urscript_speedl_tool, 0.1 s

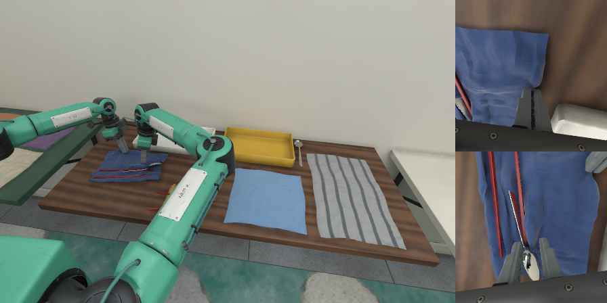R -323 636 750, -23 97 -6, -15 2 99, 24. L -442 673 845, 22 97 -14, 16 10 98, 2. Base. Camera 698, 2 62 78, 100 -4 0

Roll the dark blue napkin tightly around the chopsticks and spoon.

speedl(in_tool([0.022, -0.043, 0.040, 0.01, -0.03, -0.27]), a=5) # right
rq_move(200) # right
speedl(in_tool([0.000, 0.000, 0.000, 0.00, 0.00, 0.00]), a=5) # left
rq_move(247) # left
set_base([0.000, 0.000, 0.00])
